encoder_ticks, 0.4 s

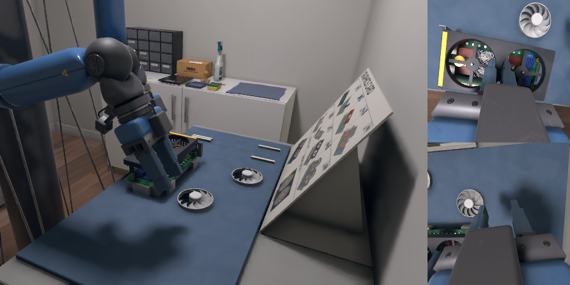R joints -7 -5 114 0 -80 0, 498 -162 969, 47 6 -88, 13 -99 0, 43. L joints -47 -10 113 -21 -82 46, 387 5 938, 49 0 -87, 0 -100 0, 14. Torso joints 802. Base. Camera 738 -577 1253, -32 86 -41, 93 37 6
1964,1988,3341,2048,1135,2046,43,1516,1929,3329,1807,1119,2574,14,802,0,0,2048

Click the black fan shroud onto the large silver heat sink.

1964,1988,3341,2048,1135,2046,43,1519,1926,3309,1806,1140,2582,0,802,0,0,2048
